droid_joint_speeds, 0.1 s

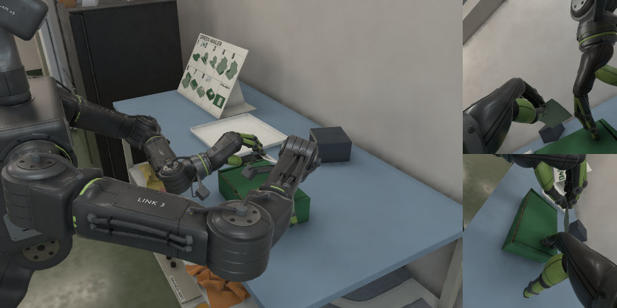R joints 81 44 -87 88 98 -55 -38, 537 -144 849, 12 -8 -99, 26 96 -4, 96, tips 15 -12 123, 21 106 124, 4 107 125, -13 107 121, -28 104 102. L joints 56 16 -89 108 -47 -91 87, 526 -23 940, 91 1 -41, -41 0 -91, 0, tips 14 -41 124, 20 -53 125, 4 -52 126, -13 -48 121, -27 -50 110. Torso joints 342. Base. Camera 104 -822 1437, 35 81 -48, 91 -41 -3

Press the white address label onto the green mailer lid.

[0.00, 0.00, 0.00, 0.00, 0.00, 0.00, 0.00, 0.00, 0.000, 0.000, 0.000, 0.000, 0.000, 0.000, 0.000, 0.000, 0.000, 0.000, 0.000, 0.000, 0.000, 0.000, 0.000, -0.17, -0.06, -0.09, -0.14, -0.21, -0.09, 0.08, 1.00, 0.000, 0.000, 0.000, 0.000, 0.000, 0.000, 0.000, 0.000, 0.000, 0.000, 0.000, 0.000, 0.000, 0.000, 0.000, 0.000, 0.000, 0.000, 0.00]
